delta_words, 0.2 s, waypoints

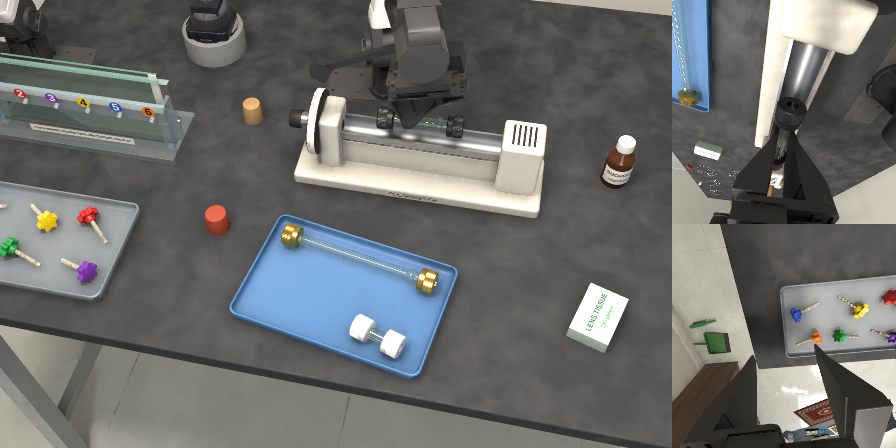R -592 792 695, 0 100 -5, 99 -1 -11, 75. L 63 801 757, 24 97 -5, 19 0 98, 13. Camera 919, -3 81 59, 100 4 0

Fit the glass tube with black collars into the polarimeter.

R right 0 L down 8 away 1 cw 1 close 2
